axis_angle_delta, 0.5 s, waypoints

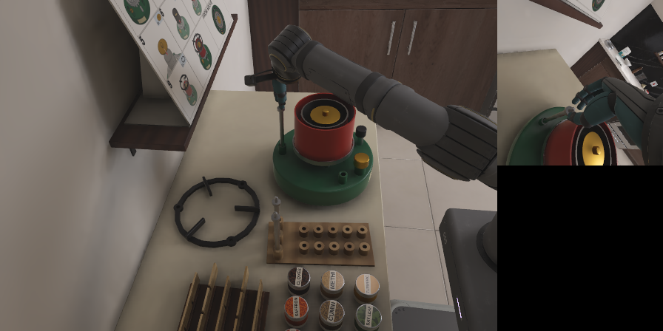R 545 -239 226, 0 0 -100, 19 -98 0, 15, tips 13 24 104, 20 52 105, 5 52 106. Base. Camera 451 492 775, 17 -68 -71, -98 -16 -9

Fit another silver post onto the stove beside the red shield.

position: 0.8 8.5 2.0; rotation: 0.00 0.00 1.00 22.4; gripper: 2.7; thumb: 0.0 -0.6 0.0; index: 0.0 0.7 0.0; middle: 0.0 0.7 0.0
base: 0.0 0.0 0.0
